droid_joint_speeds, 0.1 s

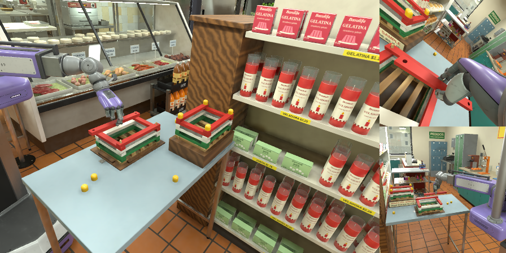R joints -22 91 47 -25 -62 44, 653 179 178, 1 -1 -100, 96 -28 1, 19, tips 14 30 122, 24 63 123, 6 64 123, -8 28 65, -17 31 57. Torso joints 705. Base. Camera 1211 -476 656, -29 81 -50, 92 39 9

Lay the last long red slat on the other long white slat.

[-0.46, 0.01, -0.047, -0.23, -0.16, 0.40, 0.95, 0.000, 0.000, 0.000, 0.000, 0.000, 0.000, 0.000, 0.000, 0.000, 0.000, 0.000, 0.000, 0.000, 0.000, 0.000, 0.000, 0.000, 0.000, 0.00]
